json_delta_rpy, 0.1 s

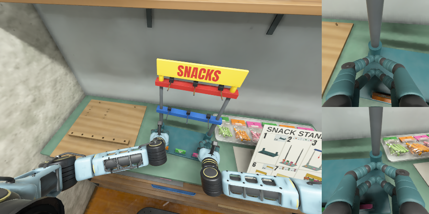R 457 -158 59, 86 -12 -50, -14 -99 0, 0, tips 19 -5 130, 19 8 130, -19 8 130, -19 -6 130. L 478 76 60, 74 7 -67, 9 -100 0, 0, tips 19 4 131, 19 -9 131, -19 -7 131, -19 6 131. Base. Head 10 48. Camera 131 13 661, 66 12 -74, 17 -98 0

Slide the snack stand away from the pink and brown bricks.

{"right": {"position": {"x": 3.2, "y": -0.7, "z": -2.1}}, "left": {"position": {"x": 2.9, "y": 0.0, "z": -2.3}}}
